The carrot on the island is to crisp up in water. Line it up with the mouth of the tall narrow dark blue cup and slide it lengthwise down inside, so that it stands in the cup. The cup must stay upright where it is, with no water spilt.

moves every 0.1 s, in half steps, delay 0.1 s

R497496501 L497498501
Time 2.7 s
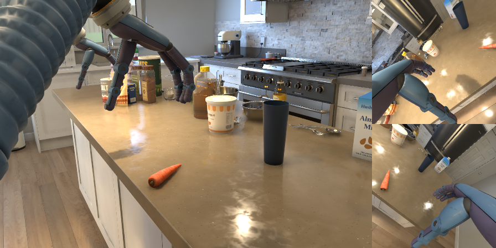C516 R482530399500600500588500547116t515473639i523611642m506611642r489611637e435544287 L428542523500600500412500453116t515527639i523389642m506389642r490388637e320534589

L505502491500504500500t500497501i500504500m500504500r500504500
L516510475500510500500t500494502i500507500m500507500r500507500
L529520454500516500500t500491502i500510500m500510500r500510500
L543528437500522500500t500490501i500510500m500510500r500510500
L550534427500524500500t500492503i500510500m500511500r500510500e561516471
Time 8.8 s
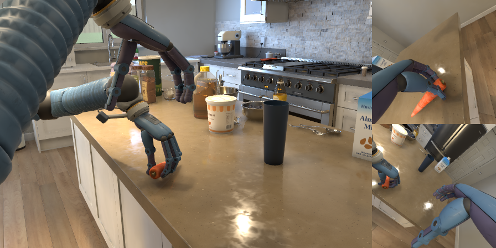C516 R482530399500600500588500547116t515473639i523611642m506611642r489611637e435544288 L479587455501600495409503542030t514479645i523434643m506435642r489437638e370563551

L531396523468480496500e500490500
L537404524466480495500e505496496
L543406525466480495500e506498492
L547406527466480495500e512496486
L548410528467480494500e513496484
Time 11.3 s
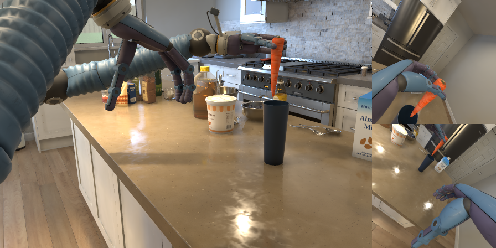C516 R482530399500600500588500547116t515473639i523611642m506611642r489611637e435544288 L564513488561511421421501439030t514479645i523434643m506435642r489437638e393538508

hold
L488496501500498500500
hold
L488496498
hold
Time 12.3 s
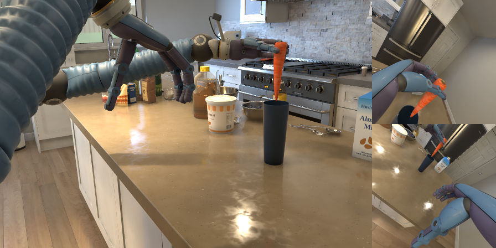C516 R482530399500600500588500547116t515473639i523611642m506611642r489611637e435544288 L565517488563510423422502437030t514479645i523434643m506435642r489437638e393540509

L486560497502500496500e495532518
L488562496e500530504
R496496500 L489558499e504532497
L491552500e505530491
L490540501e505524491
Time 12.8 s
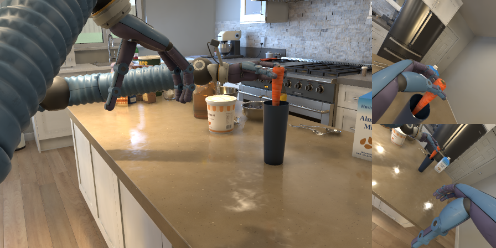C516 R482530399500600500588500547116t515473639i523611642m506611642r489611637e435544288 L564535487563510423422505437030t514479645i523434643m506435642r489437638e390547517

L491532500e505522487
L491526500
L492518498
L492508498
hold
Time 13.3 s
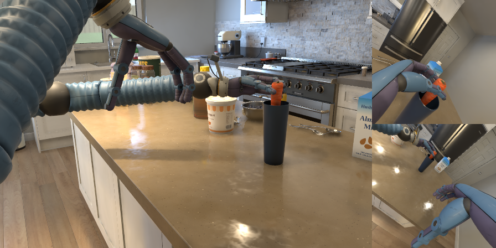C516 R482530399500600500588500547116t515473639i523611642m506611642r489611637e435544288 L564545488563510423422505437030t514479645i523434643m506435642r489437638e390551519

hold
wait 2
L491492500
L488490498
hold
L489492499
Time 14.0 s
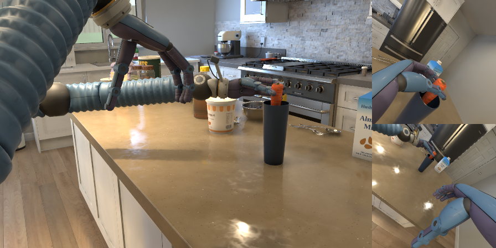C516 R482530399500600500588500547116t515473639i523611642m506611642r489611637e435544288 L564545487563510423422505437030t514479645i523434643m506435642r489437638e389551519

L490494497
hold
hold
Lt501486500i499509497m500504499r500503499
Lt500499500i500501500m500501500r500501500
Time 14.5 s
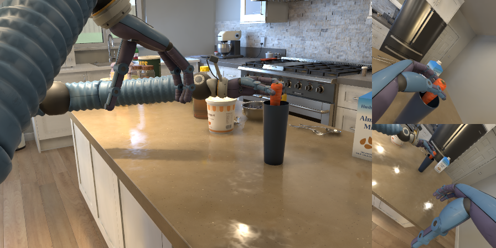C516 R482530399500600500588500547116t515473639i523611642m506611642r489611637e435544288 L563545487563510423422505437030t514479645i523434643m506435642r489437638e389551520

Lt500501500i500499500m500499500r500499500
hold
Lt500499500i500499499m500499499r500498500
Lt500500501m500499499
Lt500504500i500496500m500495500r500496500
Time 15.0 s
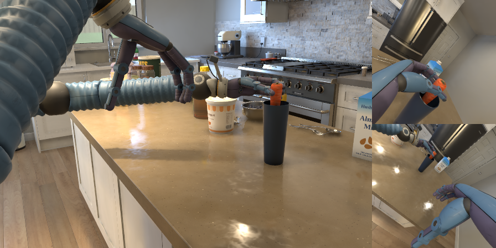C516 R482530399500600500588500547116t515473639i523611642m506611642r489611637e435544288 L563545487563510423422505437035t514482645i523432643m506433642r489435638e389551520

Lt500506499r500494500
Li500498500m500497500
Lm500501500
L487488507t501504500i500498500m500498500r500497500
L476472519t501507499i500494500m500494500r500494499
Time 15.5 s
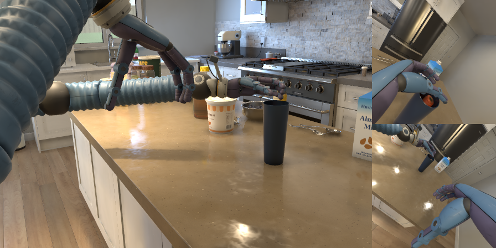C516 R482530399500600500588500547116t515473639i523611642m506611642r489611637e435544288 L563545487563510423422505437044t514488644i523429642m506429642r489428638e389551520

L461454538t500509499i500491500m500490500r500491499
L446442555t500508499r500492500
L437440566m500496500
L436440568
L444448558i500499500e462472554
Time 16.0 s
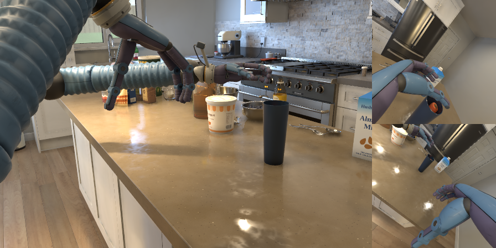C516 R482530399500600500588500547116t515473639i523611642m506611642r489611637e435544288 L553533501563510423422505437064t515499643i523419642m506419642r489418638e380541537

L458462541e472482535
L472474523
R498498499 L485490510
hold
hold
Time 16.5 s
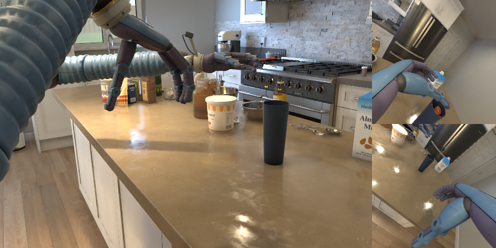C516 R482530399500600500588500547116t515473639i523611642m506611642r489611637e435544287 L546527509563510423422505437065t515499643i523419642m506419642r489418638e372533548

L494494499
hold
L494494499
R496496503 L496494500
hold
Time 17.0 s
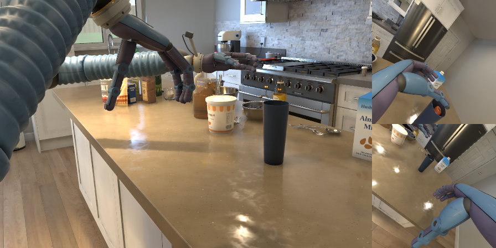C516 R482530399500600500588500547116t515473639i523611642m506611642r489611637e435544287 L546527509563510423422505437065t515499643i523419642m506419642r489418638e372533548

hold
hold
hold
hold
hold
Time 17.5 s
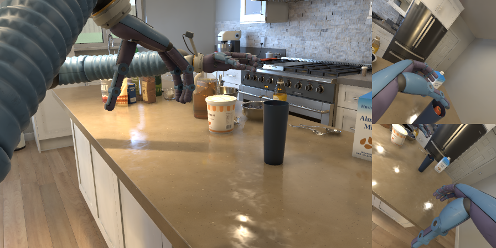C516 R482530399500600500588500547116t515473639i523611642m506611642r489611637e435544288 L546527509563510423422505437065t515499643i523419642m506419642r489418638e372534548

R497496501
hold
hold
hold
hold
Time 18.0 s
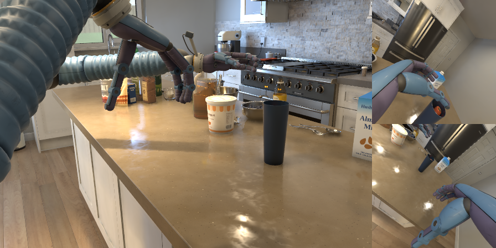C516 R482530399500600500588500547116t515473639i523611642m506611642r489611637e435544288 L546527509563510423422505437065t515499643i523419642m506419642r489418638e372534548

done
